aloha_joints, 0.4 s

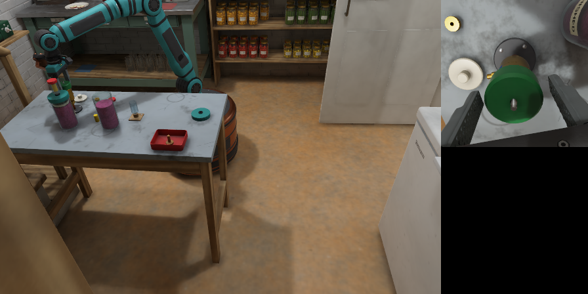R joints 42 14 84 0 82 48, 616 -493 943, -1 1 -100, 100 1 -1, 76. Base. Camera 2002 437 1674, -78 -10 -62, -9 99 -6
[0.727, 0.251, 1.464, 0.000, 1.431, 0.839, 0.69, 0.000, 0.000, 0.000]

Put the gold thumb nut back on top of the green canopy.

[0.725, 0.246, 1.398, 0.001, 1.501, 0.841, 0.69, 0.000, 0.000, 0.000]
